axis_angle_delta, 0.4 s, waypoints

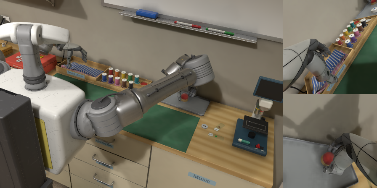R 767 -349 31, 8 -4 -100, 83 -54 9, 55, tips 13 15 134, 25 87 136, 7 87 136, -11 87 131. L 656 287 118, 12 -6 -99, -88 46 -14, 77, tips 11 -4 134, 25 -97 135, 6 -98 135, -12 -98 131. Base. Camera -465 -562 851, 77 30 -56, 40 -91 7

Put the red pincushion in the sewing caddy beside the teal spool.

right position: 0.0 0.0 -0.3; gripper: 4.9; thumb: 0.1 0.5 0.0; index: 0.0 -0.3 0.0; middle: 0.0 -0.4 0.0; ring: 0.0 -0.3 0.0
left position: 0.0 0.0 0.0; gripper: 7.7; thumb: 0.0 -0.1 -0.1; index: 0.0 0.0 0.0; middle: 0.0 0.0 0.0; ring: 0.0 0.0 0.0
base: 0.0 0.0 0.0
